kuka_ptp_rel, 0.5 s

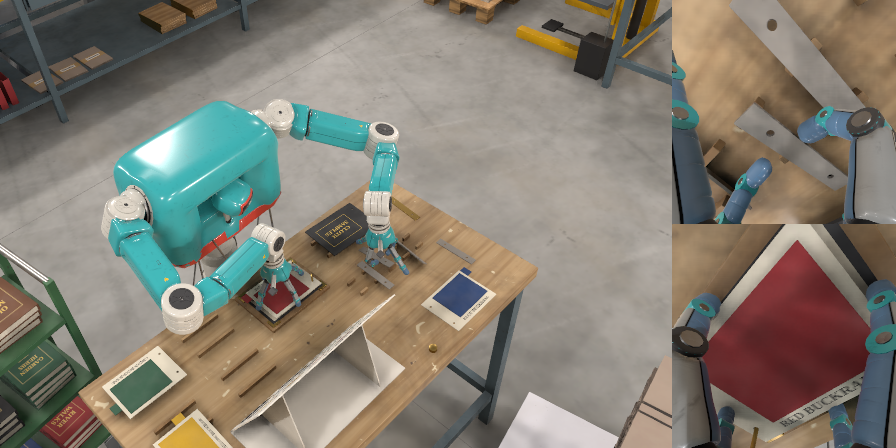R joints 77 31 -74 115 78 -86 -79, 339 -37 27, 2 7 -100, -100 5 -1, 126, tips 0 -70 123, 82 0 118, 0 70 123, -77 0 121. L joints 60 51 -55 101 -108 93 -36, 480 236 22, 8 1 -100, -7 -100 -1, 33, tips 0 23 111, 95 0 110, 0 -23 111, -95 0 110. Torso joints 429. Base. Camera 1313 -795 1494, -50 50 -71, 74 67 -4

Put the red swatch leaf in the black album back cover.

R: PTP_REL {A1 1.04, A2 0.07, A3 0.76, A4 -0.03, A5 1.51, A6 -0.94, A7 0.05}
R: GRIP(125.5)
R: SET_thumb({thumb_x 0.0, thumb_y -4.4, thumb_z -0.3})
R: SET_middle({middle_x 0.0, middle_y 3.6, middle_z -1.1})
L: PTP_REL {A1 -0.43, A2 -0.44, A3 -0.51, A4 -0.92, A5 -0.52, A6 -0.72, A7 -0.51}
L: GRIP(16.7)
L: SET_thumb({thumb_x 0.0, thumb_y -6.2, thumb_z 0.0})
L: SET_middle({middle_x 0.0, middle_y 7.6, middle_z 0.1})
